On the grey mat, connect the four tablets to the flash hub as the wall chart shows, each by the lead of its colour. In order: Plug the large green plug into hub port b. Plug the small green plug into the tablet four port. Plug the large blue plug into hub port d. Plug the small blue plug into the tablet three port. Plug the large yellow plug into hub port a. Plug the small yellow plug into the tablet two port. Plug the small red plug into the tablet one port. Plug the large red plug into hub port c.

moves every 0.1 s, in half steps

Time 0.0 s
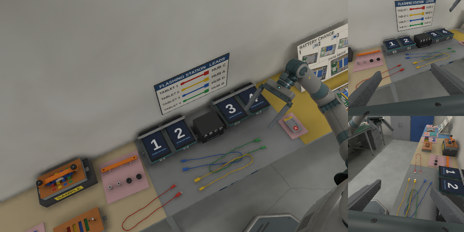C557 R565756404437554444441513579128e664783432 L482765280494550586599490513128e519779160

R502498499 L502498499
R502494499 L502494499
R502480499e498482501 L502480499e498480501
R502462499e500464500 L502462499e498462501
R503442498e498446501 L502442499e498444501
R503430498e497436502 L503430498e494436501
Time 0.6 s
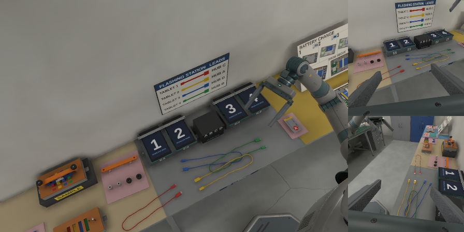C557 R565752404437554444441513579128e664778432 L482760280494550586599490513128e518775160

R503430498e495434503 L503428498e494434501
R502432499e497436502 L502432499e496436500
R502438499e498440501 L502438499e497436499
R502446499e500446500 L502444499e502442499
R502460499e504458495 L502460499e506452499
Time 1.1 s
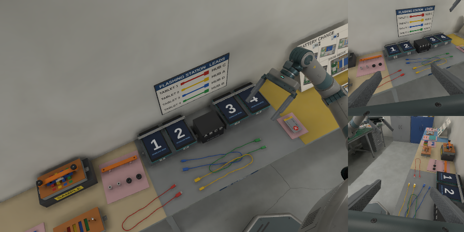C557 R565740404437554444441513579128e663766433 L482748280494550586599490513128e518762160

hold
hold
hold
L502496499
hold
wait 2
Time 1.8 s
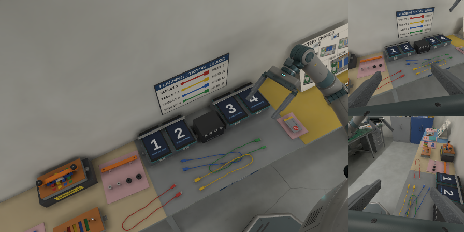C557 R565736404437554444441513579128e664763432 L482745280494550586599490513128e519759160

B501498492
B503495477
B506491459
R506500506 B509488445
B510485435
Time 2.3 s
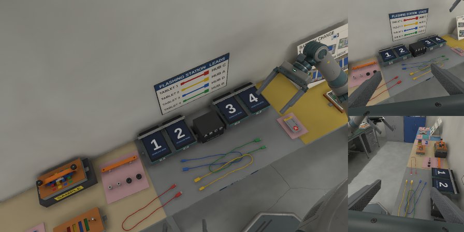C557 R579736412432554451449513585128e680762430 L483745298502550587599490503128e507759175

B510484430
B510484431
B509486436
B507488447
B505492462
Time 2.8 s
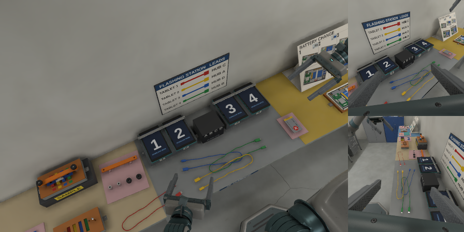C557 R613736427422554468470513594128e715762421 L494745338522550584598490480128e489759212

B503496480
hold
L497500495
hold
hold
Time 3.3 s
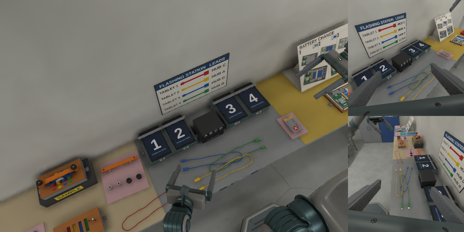C557 R618736428421554471473513595128e720762419 L496745343525550583597490477128e487759218

hold
hold
hold
hold
R501482497 L507522505500500500494
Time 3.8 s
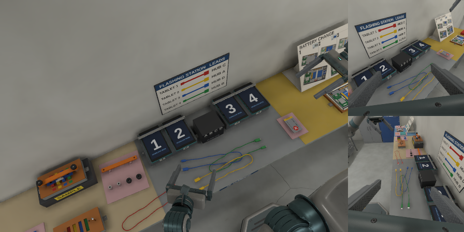C557 R618736428421554470473513595128e720762419 L496745343525550583597490477128e487759218

R502462499 L512550514500500500484
R502440499 L522586526
R502428499 L529610539500500500490e520524491
R501428497 L539622547e514520496
R502440496 L544626553500500500490e506518506
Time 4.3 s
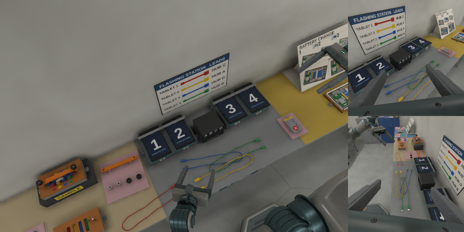C557 R618727428421554470473513595128e718756424 L499758348525550583597490477102e490763217

R502460496 L549624557e495518519
L555620563501502502491e482518533
L564612567499510505500
R502496499 L571606570495522507490
L570590566494530510500
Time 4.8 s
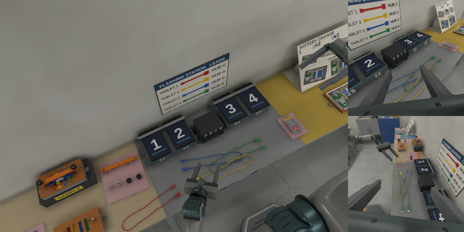C557 R618721428421554470473513595128e716753426 L509782360527551582596491474073e486766224

L566578561493534511500e437506603
L564568558493536511491e465548608
L566560559494538513500e494590621
L574556564494540513490e507604632
L583552572494544513500e509598652
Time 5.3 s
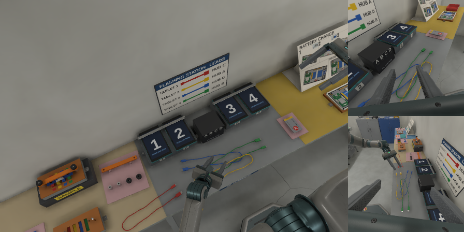C557 R618721428421554470473513595128e716753426 L524799375542557570587496451054e480776245

L590550580492546514491
L593548585490548515500
L596546586491548517491
L596544586491548517500
L597542585491548517494
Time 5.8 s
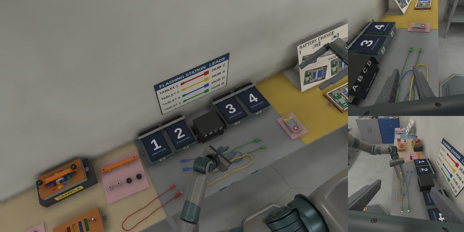C557 R618721428421554470473513595128e716753426 L540808390555565553569500428036e482790279

L596542586490548515500
L593544585492548514500
L588548581492548514500
L582550575493544516500
L571548563494538513500
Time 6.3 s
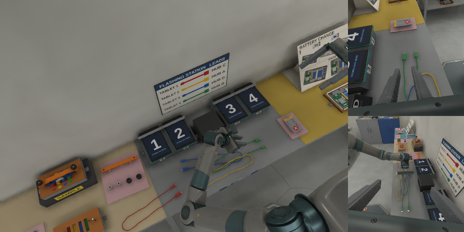C557 R618721428421554470473513595128e716753426 L558818407562573529542500409030e491794313

L554542550497528511500
L533528529497516506500
L515514514500508504500
hold
hold
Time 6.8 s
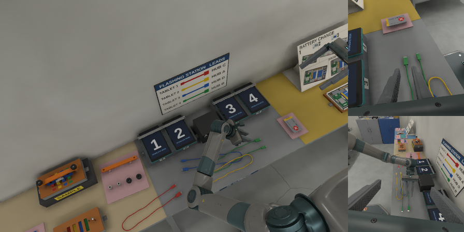C557 R618721428421554470473513595128e716753425 L567825415561577517526500404030e497793326

L501498497
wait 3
R499496494 L500496496
hold
hold
L498498497
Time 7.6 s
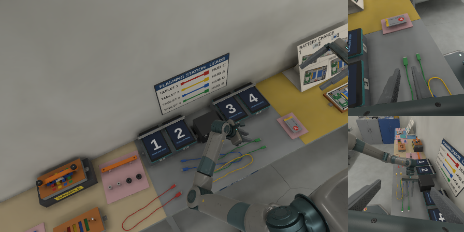C557 R618721428421554470473513595128e717752426 L567825415561577517526500404030e497793326

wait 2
L514502501
L532510507
L555522515e542520524
L568536518
L566554518
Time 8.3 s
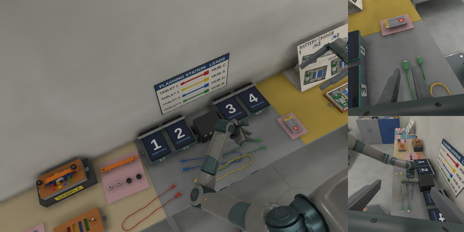C557 R618721428421554470473513595128e717752426 L574828417561577517526500404030e502795328

L556566514
L542570508
L528562505
L518546503
L510532501
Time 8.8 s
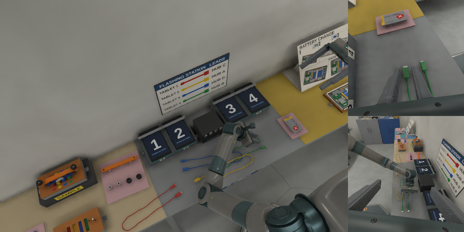C557 R618721428421554470473513595128e716752426 L582839419561577517526500403030e510800330

L506516499
hold
L501500497
hold
hold
L499498498500500500470
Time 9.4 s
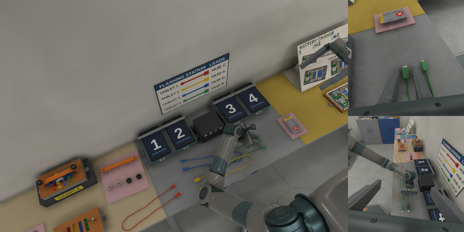C557 R618721428421554470473513595128e716752426 L583842420561577517526500404030e511801329

hold
hold
hold
L495486496500498500500
L485466495500494500500
L475448496500484500500
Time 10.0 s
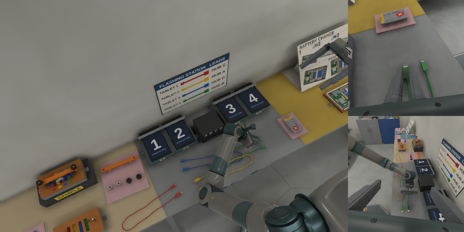C557 R618721428421554470473513595128e716752426 L583842420561577517527500404015e510800329

L467440496499470498500
L461442497499458498500e481508463
L459448496500452500500
L454452496500450500500
L449458495500448500500
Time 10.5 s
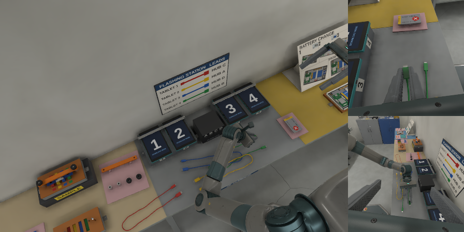C557 R618721428421554470473513595128e716753426 L575830419554577532551500414015e506801322

L443462494502448499500
L438470492502448499500
L435474491500448500500
L434480490500448500500
L432486491500448500500
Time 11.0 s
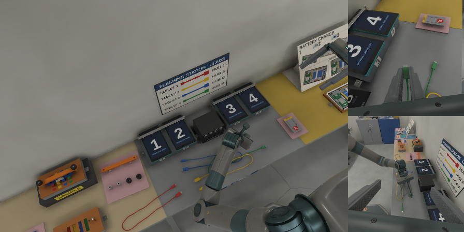C557 R618721428421554470473513595128e716753426 L565825418542577548576500435015e504804313

L431492489500448500500
L429496488500448500500
L429498488501448502500
L428500486501448502500
L429498485501448502500e528524472
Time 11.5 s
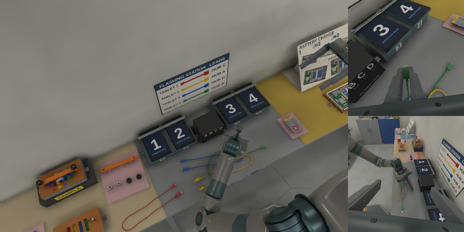C557 R618721428421554470473513595128e716753426 L550824416520577560595500469015e505807305

L429500485500448500500
L429498485500448500500
L428500484500448500500
L428500484501448502500e512508493
L429502488501448502500e442460508
